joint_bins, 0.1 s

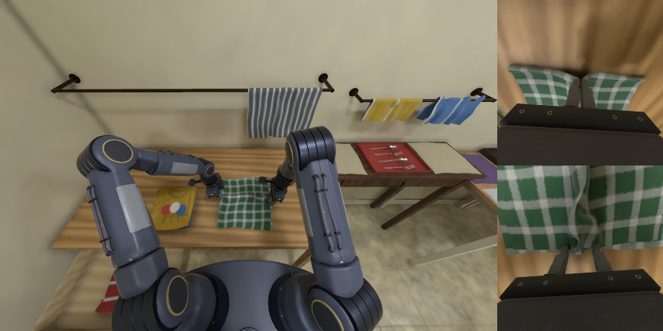R joints -26 61 -33 99 40 33 -117, 477 -113 845, 0 21 -98, 100 0 0, 42. L joints 14 52 19 99 -43 39 124, 484 143 869, 0 -17 -98, 100 0 0, 4. Torso joints 586. Base. Head 0 49. Camera 52 1 1597, 66 0 -75, 0 -100 0

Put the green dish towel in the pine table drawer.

129 130 130 128 129 126 127 98 128 128 128 128 128 128 128 13 128 128 128 128 128 128
